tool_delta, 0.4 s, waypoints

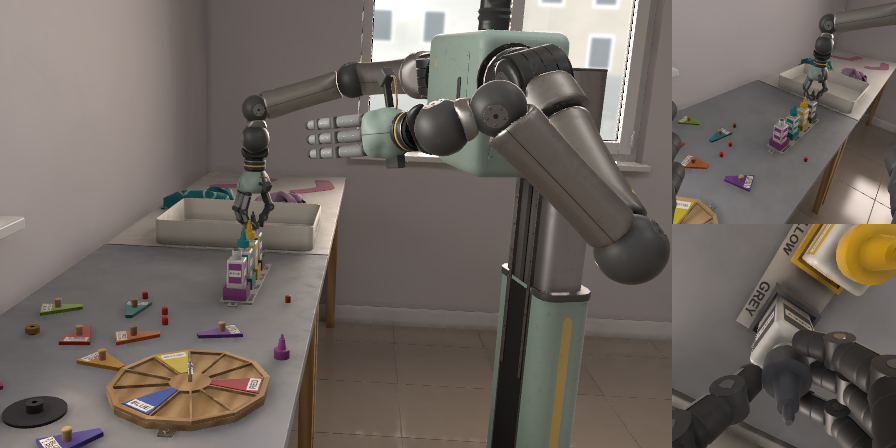R -212 448 1896, -1 100 1, -82 0 -57, 27, tips 0 -21 145, 23 14 146, 0 23 147, -23 15 146. L 33 123 1158, -50 16 85, 86 -4 51, 126, tips 0 76 145, 23 -74 147, 0 -74 147, -23 -74 147. Base. Camera 585, 1 23 97, 100 -4 0

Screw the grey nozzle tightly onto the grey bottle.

R501499501499501602485t500506498i500501500m500492498r500501500 L500500500500500500500 B500500500
